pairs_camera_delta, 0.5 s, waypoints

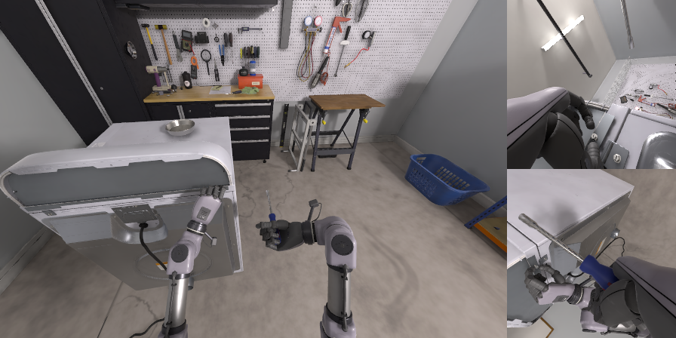R 9 169 513, -94 -28 -17, -31 61 72, 0, tips 19 63 106, 21 39 65, 5 38 65, -11 33 58, -27 36 53. L -144 78 650, -3 -58 81, -57 68 47, 9, tips 16 -29 108, 22 -63 109, 5 -43 74, -11 -40 66, -27 -38 60. Base. Head 0 40. Camera 1385, 0 -77 -64

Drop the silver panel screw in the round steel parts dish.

R: position x=+0 y=+0 z=+0 rotation rx=+0.1 ry=-0.1 rz=+0.1 grip=+1 thumb thumb_x=+6 thumb_y=+21 thumb_z=-19 index index_x=-1 index_y=-4 index_z=-1 middle middle_x=+0 middle_y=+4 middle_z=-5 ring ring_x=+0 ring_y=+2 ring_z=-2 little little_x=+0 little_y=+1 little_z=-1 | L: position x=-1 y=-4 z=+7 rotation rx=-0.1 ry=-0.1 rz=+0.2 grip=+1 thumb thumb_x=+0 thumb_y=+0 thumb_z=+0 index index_x=+0 index_y=+0 index_z=+0 middle middle_x=+0 middle_y=+0 middle_z=-1 ring ring_x=+0 ring_y=+0 ring_z=-1 little little_x=+0 little_y=+0 little_z=-1 | base forward=+0 left=+1 turn_left=+0.0
